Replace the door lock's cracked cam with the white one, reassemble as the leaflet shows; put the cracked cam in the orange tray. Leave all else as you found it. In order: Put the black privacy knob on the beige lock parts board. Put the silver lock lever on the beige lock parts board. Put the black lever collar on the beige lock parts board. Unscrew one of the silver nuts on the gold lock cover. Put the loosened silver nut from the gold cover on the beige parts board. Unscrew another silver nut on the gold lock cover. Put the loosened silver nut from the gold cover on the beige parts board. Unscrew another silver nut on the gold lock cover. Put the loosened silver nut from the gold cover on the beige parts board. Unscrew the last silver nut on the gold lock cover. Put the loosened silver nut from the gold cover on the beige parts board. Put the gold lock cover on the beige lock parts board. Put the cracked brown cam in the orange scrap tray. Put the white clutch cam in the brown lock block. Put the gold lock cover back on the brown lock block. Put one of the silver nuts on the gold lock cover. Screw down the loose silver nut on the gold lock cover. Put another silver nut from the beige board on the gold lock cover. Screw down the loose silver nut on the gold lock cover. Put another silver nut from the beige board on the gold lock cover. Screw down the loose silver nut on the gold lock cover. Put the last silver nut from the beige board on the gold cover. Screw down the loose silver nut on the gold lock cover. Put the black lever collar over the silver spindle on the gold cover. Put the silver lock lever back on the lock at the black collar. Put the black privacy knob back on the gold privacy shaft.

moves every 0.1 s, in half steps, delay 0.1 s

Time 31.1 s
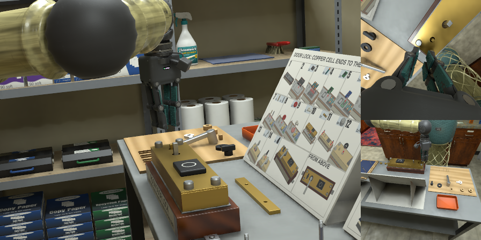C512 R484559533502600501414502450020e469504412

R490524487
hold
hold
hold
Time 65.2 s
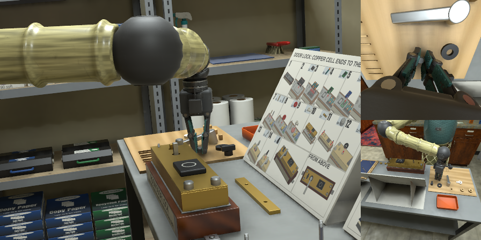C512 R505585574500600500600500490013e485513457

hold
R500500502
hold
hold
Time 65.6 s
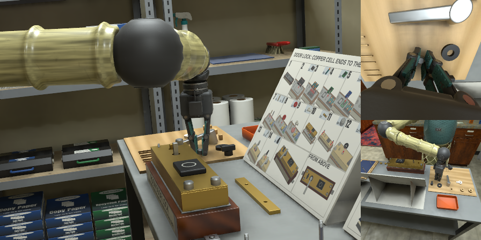C512 R505586575501600499600499490014e486514457

R500500500
R500500500500500500515
hold
hold
hold
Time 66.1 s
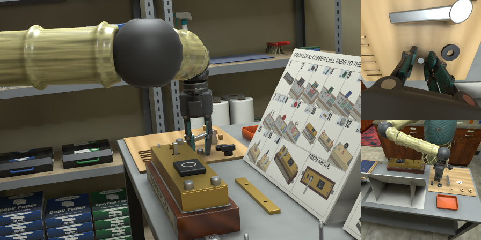C512 R505586575501600499600499490028e486514457

R500496500
R500482500
R500460498500506500500e501480494
R496434488500522500500e497470484
R494420477500542500491
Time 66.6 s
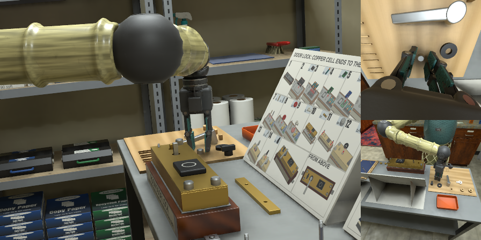C512 R505580574501600500599499486029e485510455

R490424463500568500500e491456461
R486438454500588500500e488468451
R485450448500594500500e487478447
R485460448500594502500e486476450
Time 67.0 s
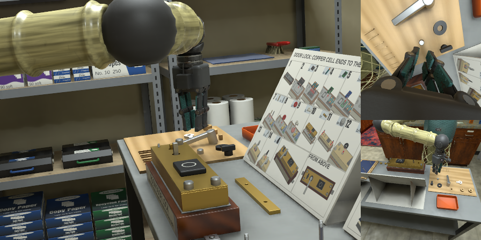C512 R502564564501600500572499431020e483502445

R485470448498596502500e483476448
R486476450498596502500e484486452
R488476449500598500500e482482450
R486484450500596500500e482486452
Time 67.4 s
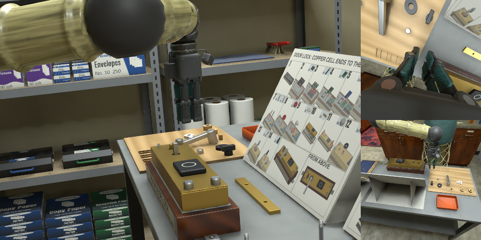C512 R499558554501600500517500402020e479498434

R483488448498596502500e479488449
R485490448498596502500e480490453
R486498450498596502500e480496451
R486506452500594500500e478496453
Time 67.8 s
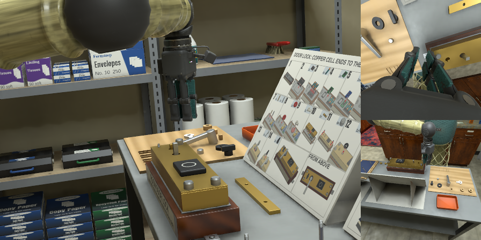C512 R496556543501600500448500415020e474496423

R486518454500588500500e479504457
R490524461500574500500e482508462
R494528477500546500500e488506476
R496528488500522502500e494512489
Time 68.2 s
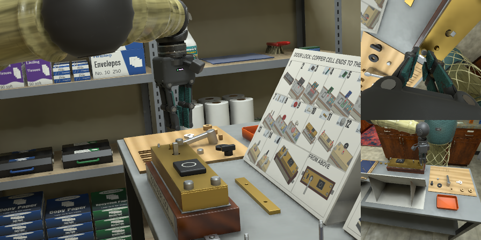C512 R493560534501600500409501459020e470497415

R497514496498508502500
hold
hold
hold
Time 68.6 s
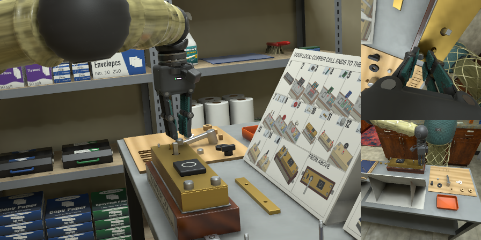C512 R493563533500600500407500464020e470498415

R500500502
hold
hold
R500500502
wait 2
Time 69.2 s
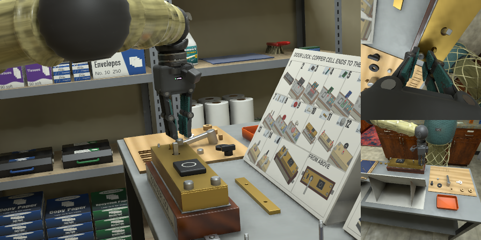C512 R493563533500600500407500464020e470498415

hold
R498506502500500498500
R498512502
R498518500
R500518500
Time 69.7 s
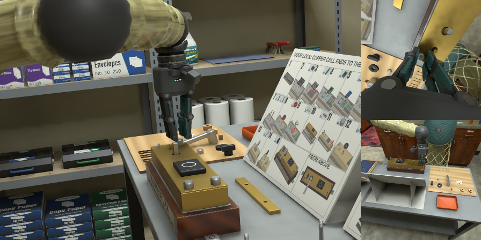C512 R493565533501600500407501464020e471499415

hold
hold
R498500500500500500480
R498500500
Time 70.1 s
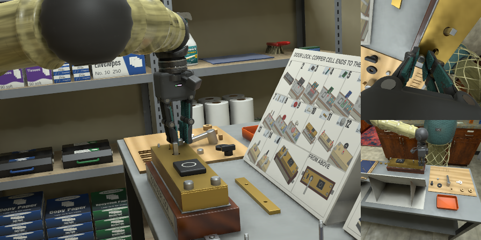C512 R493567533501600500407501464018e471499415

hold
hold
hold
hold
R500498502500458500500e502510500
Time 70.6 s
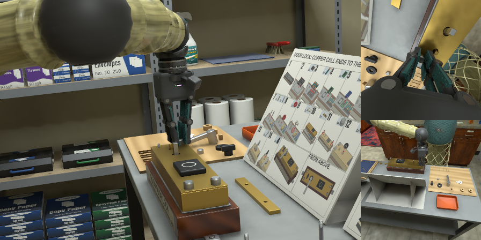C512 R493567533501600500407501464014e471499415

R498498502500414500500
R498498502500398500500e500500498
R498498502500396500500e500506500
R500498502500398500500e500506500
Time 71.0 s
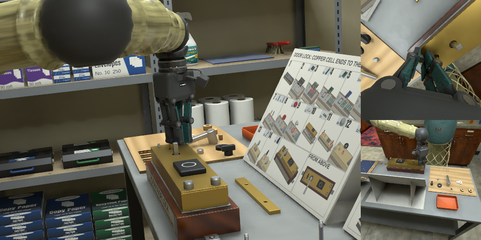C512 R493567533501600500442500418014e471500415

R500498502500398500500e500502498
R498498502500398500500e500502498
R498498502500398500500e500502498
R498498502500398500500e500502498
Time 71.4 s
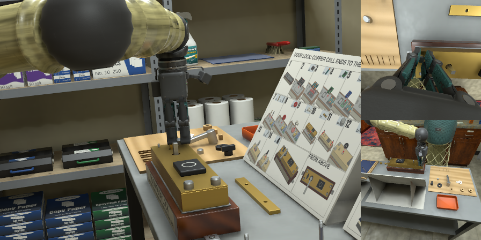C512 R493567533501600500524499403014e471501415

R498498502500396500500e500502498
R498498502500398500500e500502498
R498498502500398500500e500504500
R499500504500398500500e500504500
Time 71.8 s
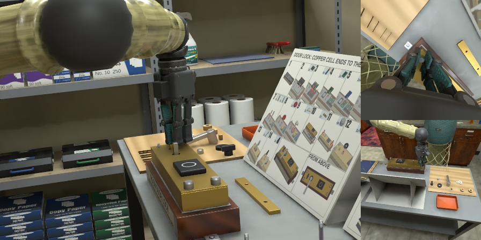C512 R493567533501600500579499439014e471501415

R499500504500396500500e502504502
R498500502500396500500e500504498
R498500502500398500500e500502500
R498500502500398500500e500506500
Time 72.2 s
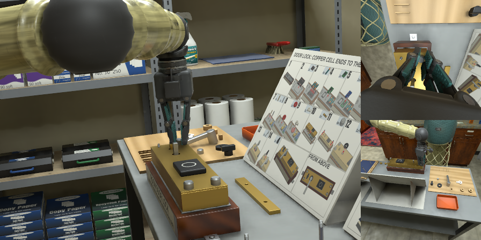C512 R493567533501600500598499520014e471502415

R498500502500396500500e500500500
R498500502500398500500e500504500
R498500502500398502500e500502500
R498500502498398502500e503506504
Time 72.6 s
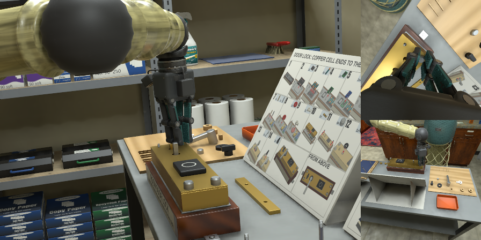C512 R493567533502600500564499577014e471502415

R498500502498396500500
R498500502500396500500e500502498
R498500502500398500500e500506498
R498500502500400500500e500504500
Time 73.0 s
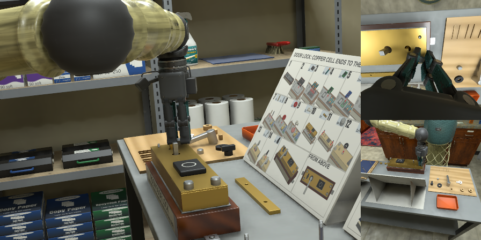C512 R493567533501600500492501600014e471503415

R498500502500398500500e500502500
R498500502500398500500e500504500
R498500502500418500500
R498500502500456500500
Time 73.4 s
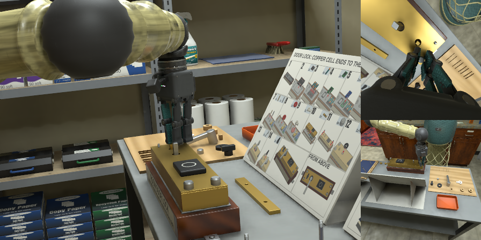C512 R493567533501600500423501564014e471503415

R498500502500488500514
R498500502500502500505
R498500502500524500500e500506500
R500498500500562500500
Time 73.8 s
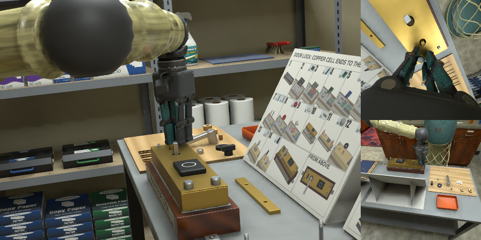C512 R493567533501600500421501562019e471503415

R500498500500592500500e500498500
R500498502500600500500e503504504
R498502502500600500500
R500500500500602500500e500496502
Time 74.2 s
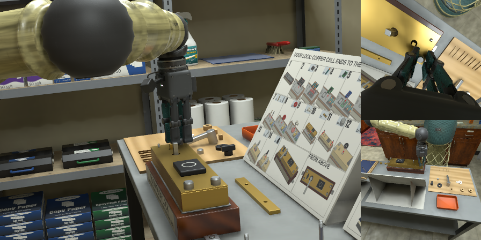C512 R493567533501600500485500599019e471502415

R500500500500602500500e500504502
R500498500500602500500
R500498502500602500500e500494498
R498500502500602500500e500500498
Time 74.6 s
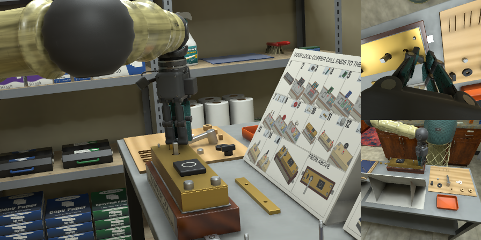C512 R493567533501600500550500587019e471502415

R498502500500602500500e500502500
R500500500500602500500e500498500
R500498500500600500500e500498502
R500498500500600500500e500500502
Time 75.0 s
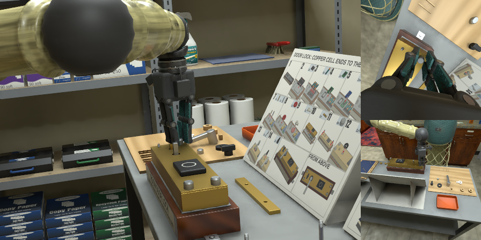C512 R493567533501600500598499519019e471502415

R500500500500602500500
R500500500500602500500e500498502
R498500502500600498500
R500500502500600500500e500500500
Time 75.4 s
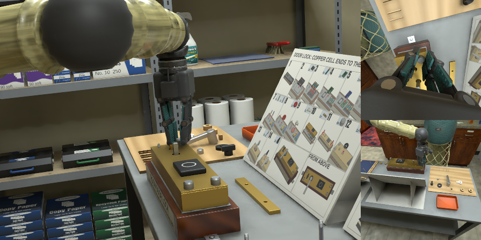C512 R493567533501600500589499455019e471501415

R500498500500602500500e500502502
R498500500500602500500
R498500500500602500500e500498502
R500500500500602500500
